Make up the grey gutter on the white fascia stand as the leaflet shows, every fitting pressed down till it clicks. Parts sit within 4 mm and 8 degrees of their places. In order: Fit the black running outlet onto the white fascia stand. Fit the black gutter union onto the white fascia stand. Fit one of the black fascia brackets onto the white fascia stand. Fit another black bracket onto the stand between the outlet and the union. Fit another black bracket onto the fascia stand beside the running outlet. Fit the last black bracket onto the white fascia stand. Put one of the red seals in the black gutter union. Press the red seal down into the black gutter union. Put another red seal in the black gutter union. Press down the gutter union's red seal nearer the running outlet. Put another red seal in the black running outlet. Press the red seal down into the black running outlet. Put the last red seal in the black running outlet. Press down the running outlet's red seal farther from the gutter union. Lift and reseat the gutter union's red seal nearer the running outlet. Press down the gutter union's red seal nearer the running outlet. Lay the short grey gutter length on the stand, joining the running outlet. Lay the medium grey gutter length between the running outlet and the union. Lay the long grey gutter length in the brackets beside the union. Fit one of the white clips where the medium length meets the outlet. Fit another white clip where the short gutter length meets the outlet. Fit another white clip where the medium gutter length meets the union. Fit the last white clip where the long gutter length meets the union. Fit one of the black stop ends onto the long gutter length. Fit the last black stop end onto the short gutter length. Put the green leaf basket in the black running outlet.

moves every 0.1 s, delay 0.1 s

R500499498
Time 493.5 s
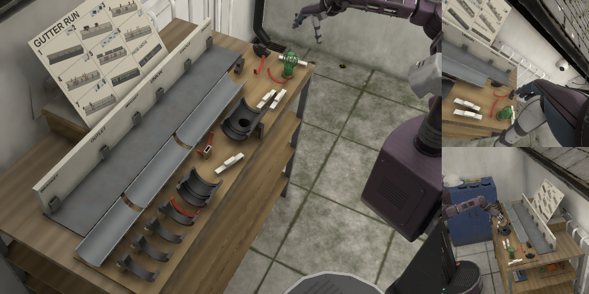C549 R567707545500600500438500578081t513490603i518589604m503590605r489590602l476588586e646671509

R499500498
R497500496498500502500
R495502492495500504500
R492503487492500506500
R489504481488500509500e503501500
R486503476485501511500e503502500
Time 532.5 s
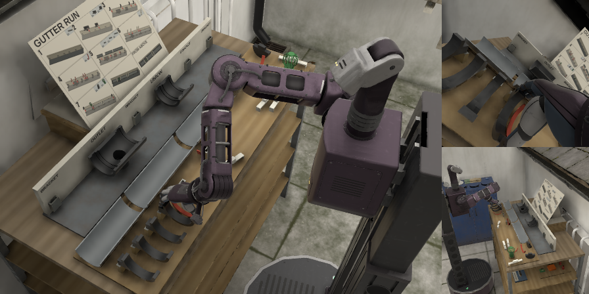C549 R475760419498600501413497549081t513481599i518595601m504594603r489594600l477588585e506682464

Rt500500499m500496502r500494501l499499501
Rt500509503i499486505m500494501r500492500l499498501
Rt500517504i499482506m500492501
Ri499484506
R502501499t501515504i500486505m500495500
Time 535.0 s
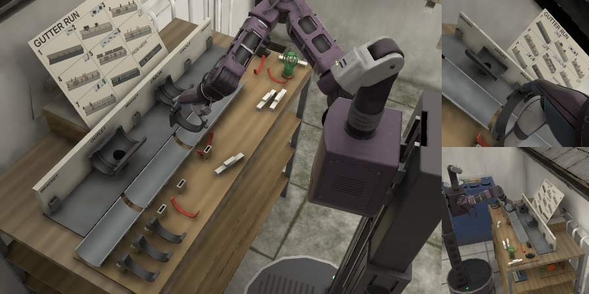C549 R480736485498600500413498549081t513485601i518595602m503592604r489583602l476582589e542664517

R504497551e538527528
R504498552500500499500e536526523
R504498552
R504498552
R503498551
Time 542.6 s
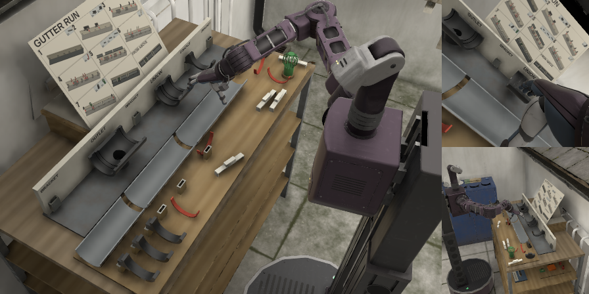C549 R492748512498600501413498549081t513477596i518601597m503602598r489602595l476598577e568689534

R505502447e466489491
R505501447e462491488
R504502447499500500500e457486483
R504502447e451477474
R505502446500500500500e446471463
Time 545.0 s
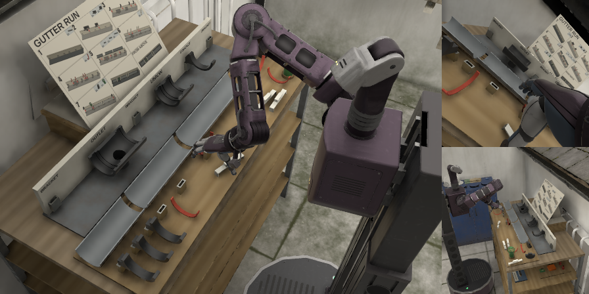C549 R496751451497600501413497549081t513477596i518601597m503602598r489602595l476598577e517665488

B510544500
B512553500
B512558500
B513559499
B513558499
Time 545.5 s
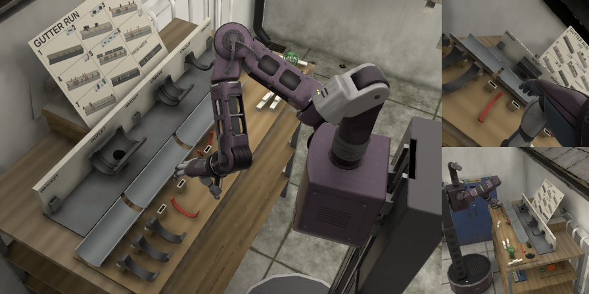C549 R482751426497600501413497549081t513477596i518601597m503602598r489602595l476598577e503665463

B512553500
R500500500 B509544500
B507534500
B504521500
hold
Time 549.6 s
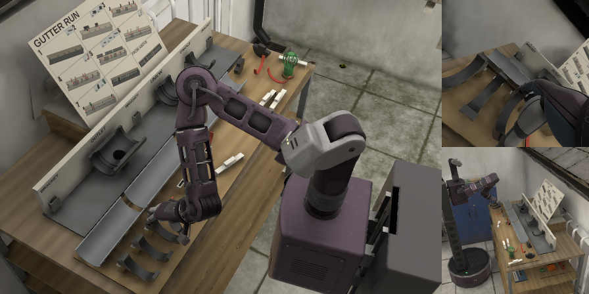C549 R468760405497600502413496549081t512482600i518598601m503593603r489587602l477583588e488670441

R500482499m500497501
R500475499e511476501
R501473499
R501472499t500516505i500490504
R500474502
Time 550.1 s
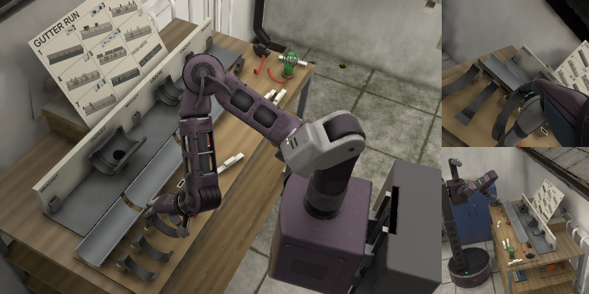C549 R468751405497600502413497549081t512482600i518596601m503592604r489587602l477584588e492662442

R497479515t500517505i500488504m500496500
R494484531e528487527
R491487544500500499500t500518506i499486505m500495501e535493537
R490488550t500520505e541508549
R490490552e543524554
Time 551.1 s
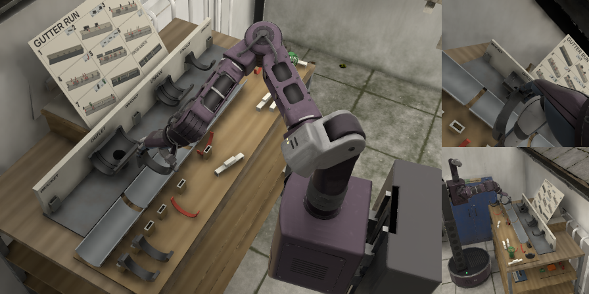C549 R459736449499600501413498549081t512484601i518595601m503592604r489587602l477584588e532673480

R489497553500500500500e523522512
R490498552
R490499553
R489500553501500500500
R489503552
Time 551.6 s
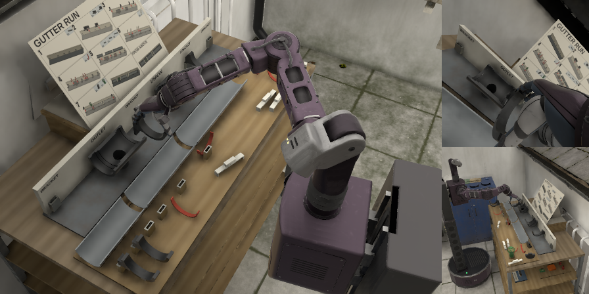C549 R454735476499600500413499549081t512483601i518595601m503592604r489587602l477585588e539680484

R489507552501500499500
R490514549e488505498
R491519543500500500500t501523506
R494522529
R497521515
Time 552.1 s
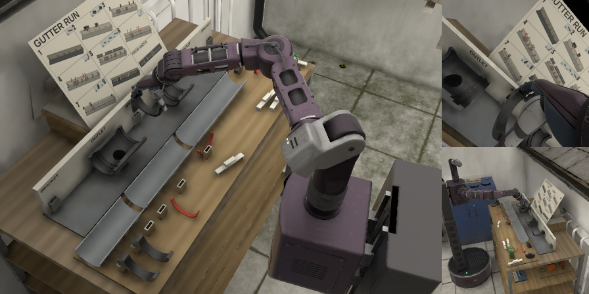C549 R449741503500600500413500549081t512483601i518595601m503592604r489587602l477585588e535684484

R499513503
hold
hold
hold
R500499499
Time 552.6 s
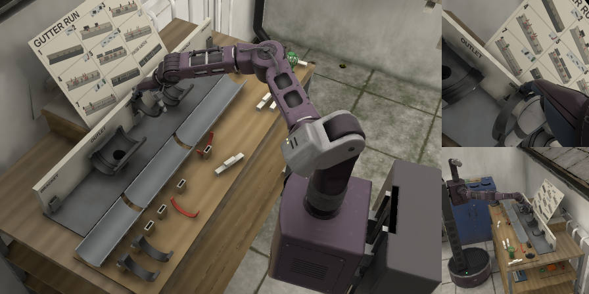C549 R448747507500600500413500549081t512483601i518595601m503592604r489587602l477585588e532687483

hold
R500500499
R500501499499500500500
R500503499
R500504499499500499500
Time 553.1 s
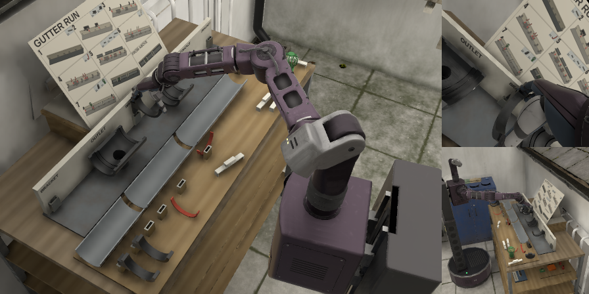C549 R447748507500600499413500549081t512483601i518595601m503592604r489587602l477585588e532687483

R500505499
R500507499t501522505m500492501
R501508499
R501509499
R501506499
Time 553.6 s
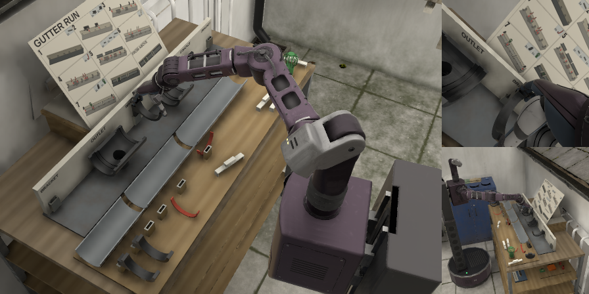C549 R447752507501600499413502549081t513484601i518595601m503592604r489587602l477585588e531689483

R500502498
hold
R500500499t499520505i500483506m500492502
hold
R500502499t499510503i500491503m500496501
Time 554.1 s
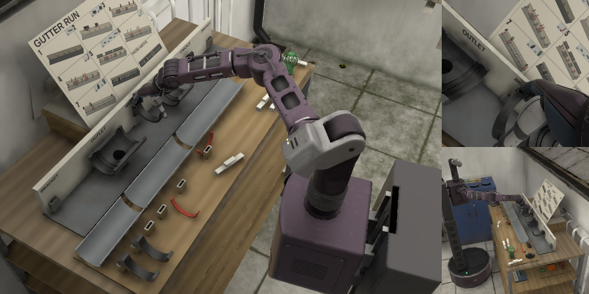C549 R447753507501600499413502549081t513484601i518596601m503592604r489587602l477585588e531689483

R501505499t500501500i500499500m500500499l500501500
R501507499t501499499i499502498m500503498r500502500l500502499
R501507498501500501500t501497498i499504497m500504497r500505499l500503498
R500507498t500497498
R501507499501500499500t500497498i500501499r500504498l500502499
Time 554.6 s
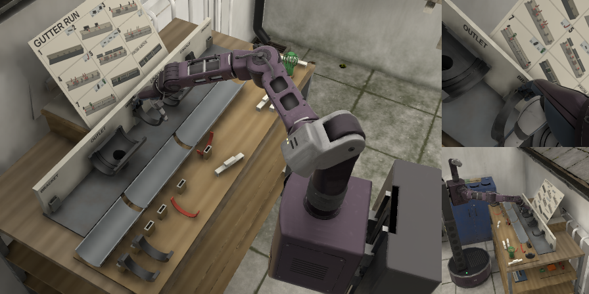C549 R448757507500600499413501549081t513480599i517599598m503596601r489591602l477586587e530691483

R500508499500500498500i500499501m500501500r500505497l499505497
R500509499498500497500l499506496
R500512499497500495500l500503498
R499516499497500494500
R499517499497500494500l500502499
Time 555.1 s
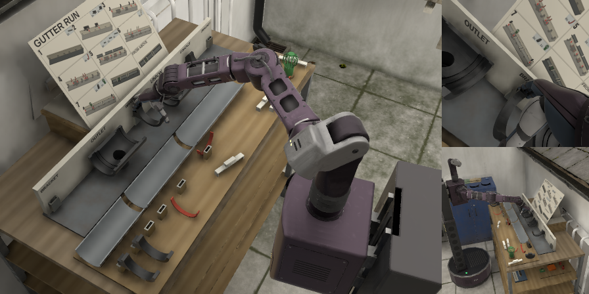C549 R448758507502600499413503549081t513479598i517600599m503598600r489596599l477590584e528692482

Rm501499502
Ri501498501l500501499
Rm501498503
Ri501497501
R500510500498500495500t498497498i501502498m502504500r500506496l499508493
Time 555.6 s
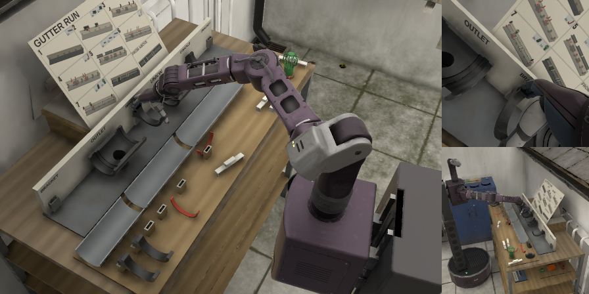C549 R448758507501600499413501550081t513479598i518599599m503597600r489596599l477591583e528693482

R500500500500500499500t498498498m502505499l499508494
R500488500500499500500t499499498i500503497m502506498
R500476498500499499500t501500500i499501499m501508497
R500471488m500510496
R500478474m499510495
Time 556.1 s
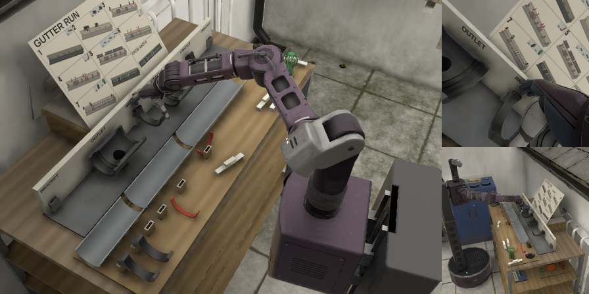C549 R448753507500600501413499549081t512477596i518601596m505598601r489602595l476599577e531690483

R501486461
R503492451500500500500m499499500
R503494445m499497501
R503496444m500496501
R503498444e492493497
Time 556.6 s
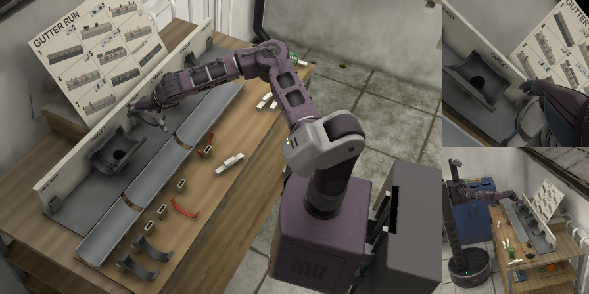C549 R448747484500600501413499549081t513477596i517601596m503603598r489602595l476599577e534687484

R502499445e486494495
R502500445499500501500e484494494
R503501446
R503500445
R503501445
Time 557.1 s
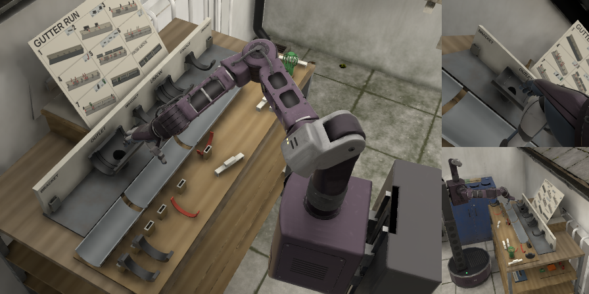C549 R450747455499600501413498549081t513477596i517601596m504602598r489602595l476599577e526684481

R503502444e467495482
R503502445e463487475
R502502446501500500500e461481469
R503502445e460478461
R503502445e462474454
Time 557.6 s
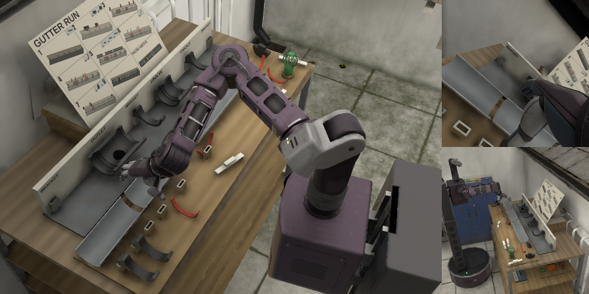C549 R451748426498600502413498549081t513477596i517601596m504602598r489602595l476599577e507679469

R503503446e465472446
R503503446e469475442
R503504445500500501500e473483441
R503505446e477495446
R503506447
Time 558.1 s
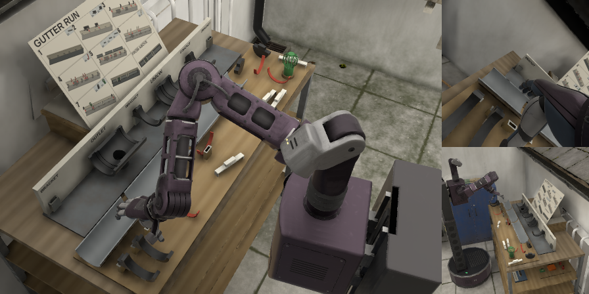C549 R452750397497600502413497549081t513477596i517601596m504602598r489602595l476599577e489666440

R502507455
R502508466e488518477
R502506479e492517489
R501503491e496510497
hold
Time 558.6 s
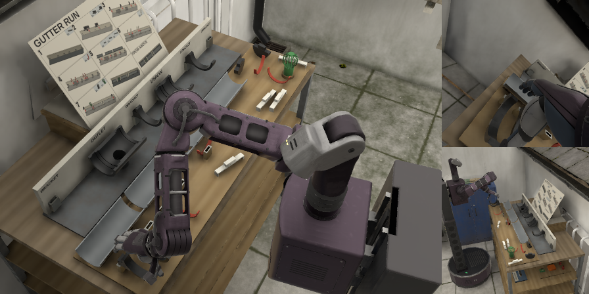C549 R453754379498600502413497550081t513477596i517601596m504602598r489602595l476599577e481673423

hold
hold
hold
R501507500e498509502
R501514500e497514502
R501516500e496516500
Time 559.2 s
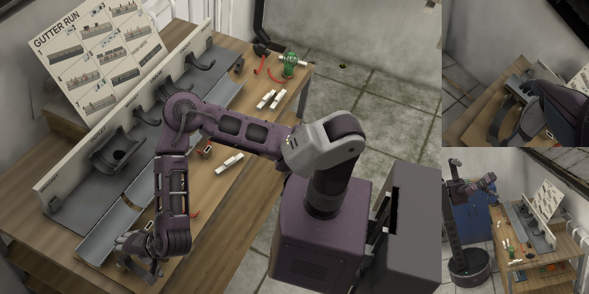C549 R453756379498600502413497549081t513477596i517601596m504602598r489602595l476599577e480677423

R500514499500499501500e497512499
R501509499
R501503499500500500500
hold
hold
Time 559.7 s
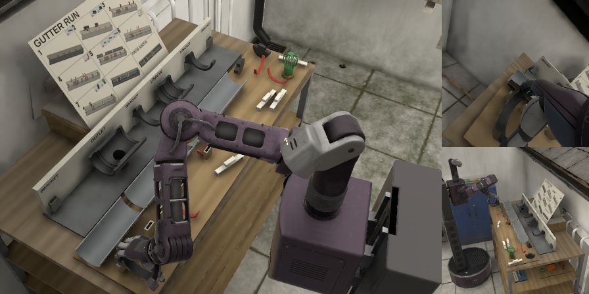C549 R453761379497600502413497549081t513477596i517601596m504602598r489602595l476599577e480680423

Rt500503502i500495504m500495504r500494504l500495505
R501501500t500512506i500489507m500489507r500488507l500489509
Ri500488507m500488507r500488506l500489508
Rt500506504i500493504m500495503r500495503l500495503
R500501499t500498498i500496501r500495501l500497502
Rt500504501i500492503m500499500
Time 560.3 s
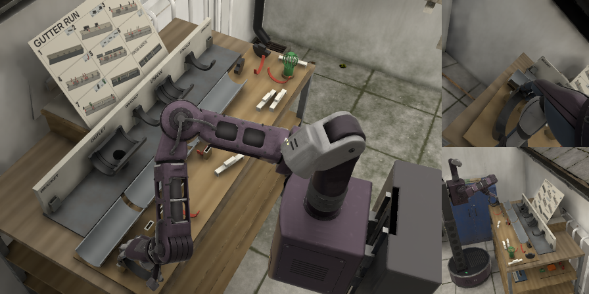C549 R453761379497600502413496549081t513481600i518597601m504592604r489591601l476588585e480680423

Rt501512503i500488504m500496500
R501499499t501518505i500487504m500494501
R501491499
R500481499t500513503i499486504m500493501
R500475500t499512503e506478502
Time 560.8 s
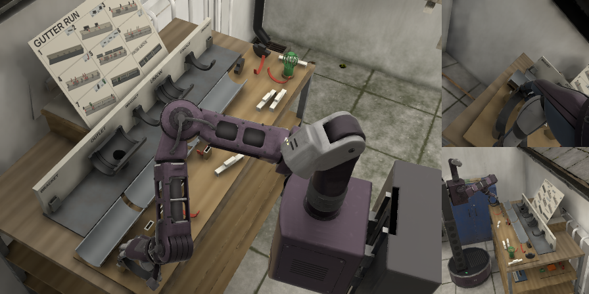C549 R453759379497600502413497549081t514485601i518595601m504592604r489587602l476587586e480679423

R500473500i499486505e508471498
R500473499e510467495
R499474500e511468495
R489480509e511475501
R477489519t498511503i500484505e508488512
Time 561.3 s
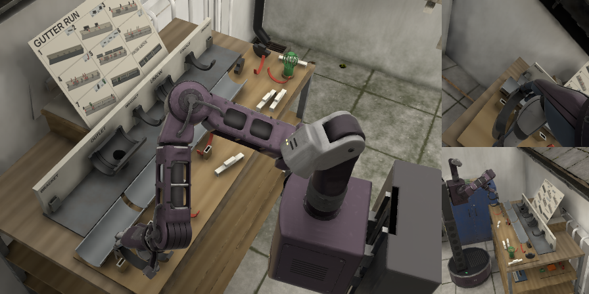C549 R453746379497600502413497549081t514485601i518596601m504592604r489587602l476587587e484665423

R467494527500500499500
R462497532
R460499534
R460500533500500500500e500520525
R460500533e499525524
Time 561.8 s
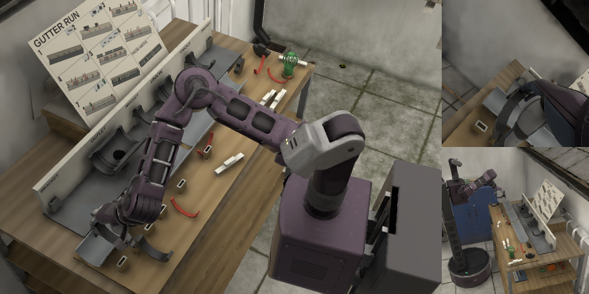C549 R433742396499600501413498549081t513484601i518595601m504592604r489587602l476587587e487667435

R460502534499500500500e498526519
R460502533e497528514
R460503533e496528509
R462505532
R465506529500500500500
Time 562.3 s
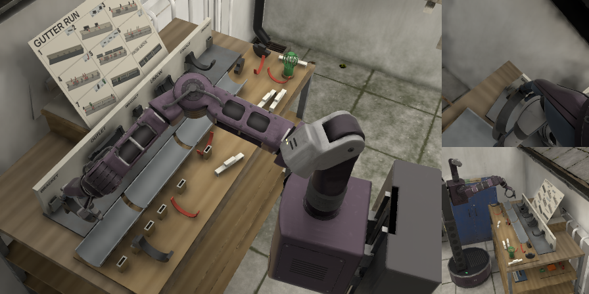C549 R414744413500600500413500549081t513484601i518595601m504592604r489587602l476587587e486678441

R473507522
R481508514
R490505505
R498501500t498511502m500492501
hold
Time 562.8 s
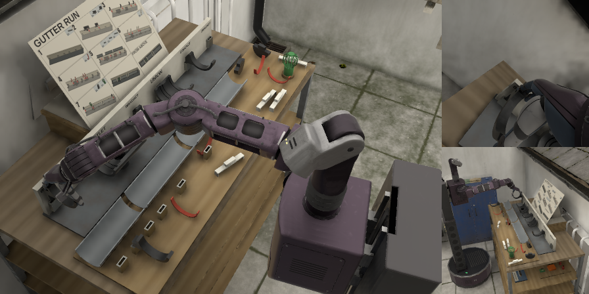C549 R401747424500600500413500549081t513484601i518595601m504592604r489587602l476587587e483687438

R501499499
hold
R500501499499500501500
R500502499
R500504500499501501500
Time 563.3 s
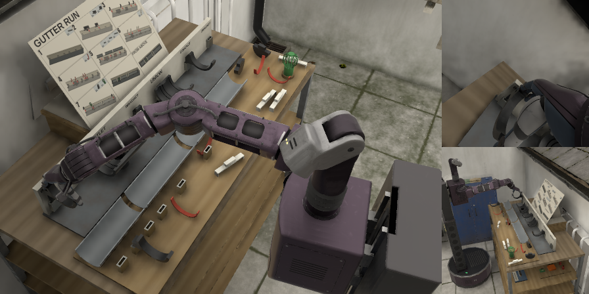C549 R400748424499600499413500549081t513485601i518596601m504592604r489587602l476587587e483688438

R500505500t499509502i499484505m500491502
R501507499
R501508498
R501512499
R500514499t499509502m501492502
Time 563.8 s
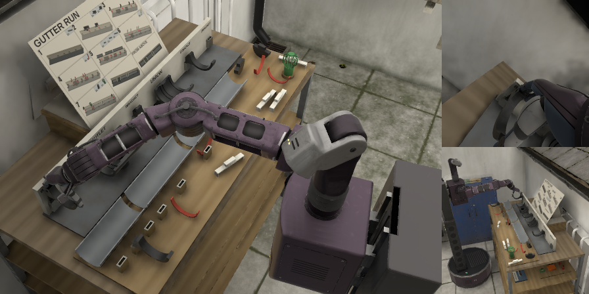C549 R400750424497600499413497549081t513485601i518596601m503592604r489587602l476587587e483689438

R500514500
Rt500514503i500486504m500494501
hold
hold
R499506501
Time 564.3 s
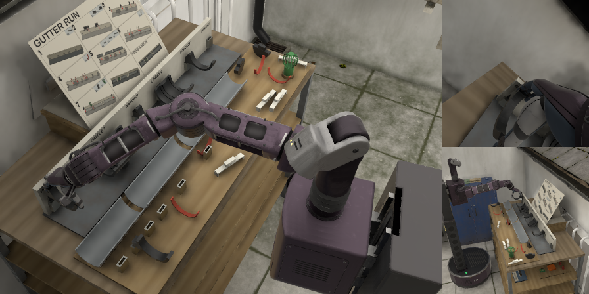C549 R401750424495600500413496549081t513485601i518595601m503593602r489587602l476587587e483690439

R499500501
R498495501
R500491500
R501492499
hold
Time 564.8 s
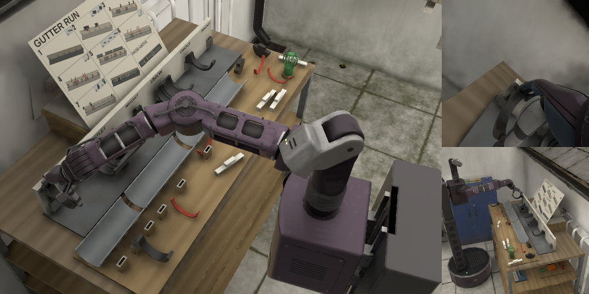C549 R400748424499600499413500549081t513486601i518596600m503593603r489587602l476587587e483688439

hold
hold
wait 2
R501498499
hold
hold
